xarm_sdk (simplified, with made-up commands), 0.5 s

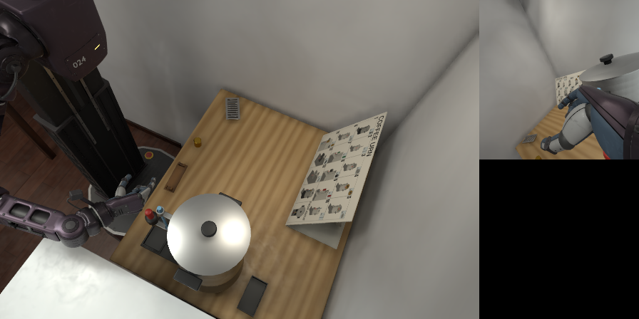R 367 -153 328, -32 88 -34, 92 38 12, 38, tips 13 4 105, 13 73 105, 5 37 62, -8 33 55, -18 33 50. Base. Camera 748 -350 1152, -21 42 -88, 85 53 5
arm.set_servo_cartesian([367.4, -153.5, 327.8, 159.7, -69.0, 131.6])
arm.set_gripper_position(404)
arm.move_thumb(12.5, 3.8, 104.7)
arm.move_index(12.7, 72.6, 105.5)
arm.move_middle(5.1, 36.9, 61.9)
arm.move_ring(-8.1, 33.5, 55.3)
arm.move_little(-17.9, 32.9, 50.0)
base.move(0.0, 0.0, 0.0)

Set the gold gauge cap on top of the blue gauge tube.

arm.set_servo_cartesian([310.7, -68.8, 253.9, 163.2, -48.9, 138.5])
arm.set_gripper_position(396)
arm.move_thumb(12.5, 4.8, 104.7)
arm.move_index(12.7, 73.6, 105.5)
arm.move_middle(5.1, 36.9, 62.9)
arm.move_ring(-8.0, 33.5, 55.9)
arm.move_little(-17.9, 32.9, 50.6)
base.move(0.0, 0.1, 0.0)
